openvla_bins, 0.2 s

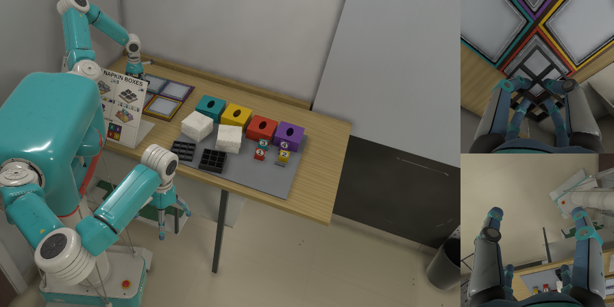R -191 170 1068, -10 71 70, -10 -71 70, 126, tips 0 -73 124, 73 0 123, 0 73 123, -72 0 123. L -459 -340 1848, -10 71 70, 94 29 -16, 31, tips 0 21 123, 22 0 123, 0 -23 123, -23 0 123. Base. Camera 2023, 9 -71 -70

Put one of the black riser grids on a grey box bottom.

128 128 128 128 128 128 254 128 128 128 128 128 128 128 128 128 128 128 128 127 133 135 127 129 127 33 128 128 128 128 128 128 128 128 128 128 128 128 128 128 128
